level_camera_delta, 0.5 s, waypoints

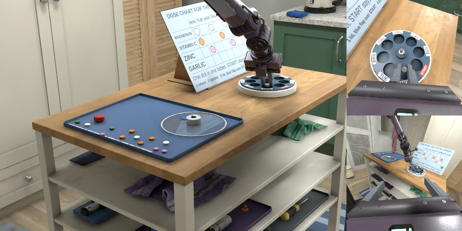R 691 380 1489, -96 23 16, 10 -28 96, 110. L 291 517 1651, 23 81 53, 92 0 -40, 16. Base. Camera 564, -1 36 93, 100 4 0

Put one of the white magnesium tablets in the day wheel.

L500500500500500500515 B500500500
